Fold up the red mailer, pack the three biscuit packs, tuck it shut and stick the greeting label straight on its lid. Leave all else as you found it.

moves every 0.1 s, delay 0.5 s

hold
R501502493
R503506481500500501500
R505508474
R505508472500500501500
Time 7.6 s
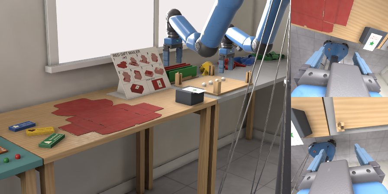C515 R616625843500600500564500576094e644576768 L535601771500600500564500577094e566566701

R503506479
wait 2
R500500501
hold
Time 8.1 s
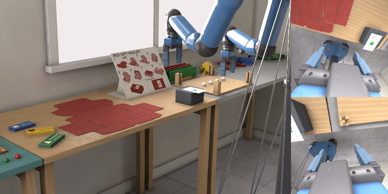C515 R617628834499600500564501576094e646578762 L535601771500600500564500577094e566566701

B501501500
B504504499
B508508498
B512512498
B517516497
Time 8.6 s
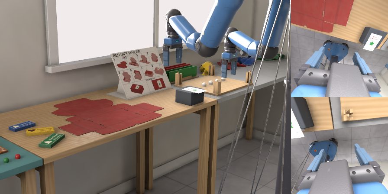C515 R618629831499600500564501576094e648579757 L535601771500600500564500577094e566566701

B521520496
B523523496
B526525496
L500499499 B528527495
B531530494
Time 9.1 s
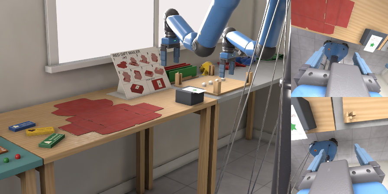C515 R614629830498600500565501576094e644579756 L530600771500600500565500576094e561566701

B532532494
B534533494
B535534493
B536535493
B536534494
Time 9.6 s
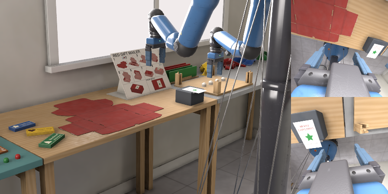C515 R596629829498600500566501575094e626579755 L511600771500600500566500575094e543566701

B535534494
B534533493
B533532493
B531530495
B529528495
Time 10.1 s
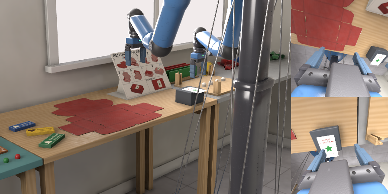C515 R572629828499600500568501573094e601579753 L486601773500600500568500574094e516566702

B526525495
B523523496
B520520497
B517516497
B513512497
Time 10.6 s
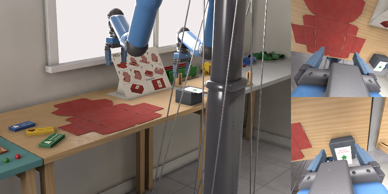C515 R550629828499600500570501572094e577579752 L462601774500600500569500572094e491566703

B508508498
B504505499
hold
hold
hold
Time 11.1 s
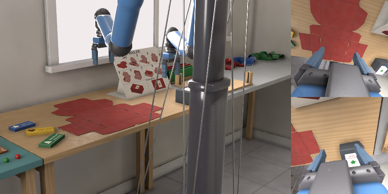C515 R536629828499600500571501571094e560579752 L448601776500600500571500571094e474566704

hold
hold
hold
hold
hold
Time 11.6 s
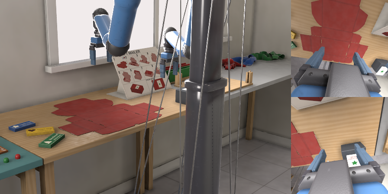C515 R534629828499600500571501570094e557579752 L446600776500600500571500571094e470566704

hold
R497504487500500501460 L502510483501500500460
R493509474500500501460 L503522466501500500460
R491511463500500501460 L504529454502500500460
R489513456500500502500 L505532448503500500500
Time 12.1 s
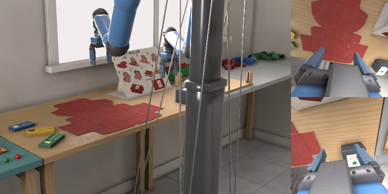C515 R534629828499600500571501570094e557579752 L446601776500600500571500571094e470566704

R488515453500500502460 L505534446502500500460
R489515454499500502466 L505534447502500500470
R489515455499500503500 L506535448502500500500
R488516456 L506535448502500500500
R488516456499500502500 L505534447502499499500
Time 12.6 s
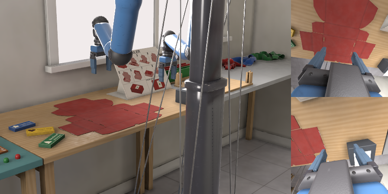C515 R530634813497600500571502570074e561581739 L447613758500600503571498571070e476576684

R489515455499500503500 L505534447502499499500
R489515454500499503500 L505535447502500500500
R489515456500499502500 L505534448
R490513463499500502500 L505530454501500500500
R492510471499500502500 L504524463502500500500
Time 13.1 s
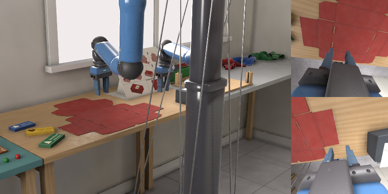C515 R523643788493600499571505570040e570580721 L450632728501600507570494571040e488581654

R496506484 L502514480
L501505494
hold
hold
L499499500
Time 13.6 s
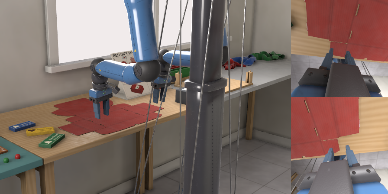C515 R517650766489599499570508571040e583577716 L452649702502599511570491571040e505577637

hold
R499506499499500499500 L499506500499500500500
R498518499498500498500 L498518500497500498500
R497524500497500497500 L497524499496500497500
R497523500497500497500 L496523500497500497500
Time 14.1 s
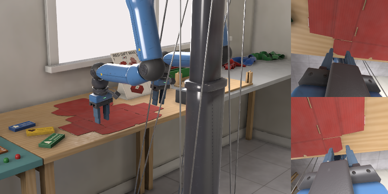C515 R517651765489599499570509571040e584577716 L452651700502599511570491571040e506577637

R498519500498500498500 L498519500498500498500
R500515499 L499514499
R500509499 L500509499
hold
L501503500
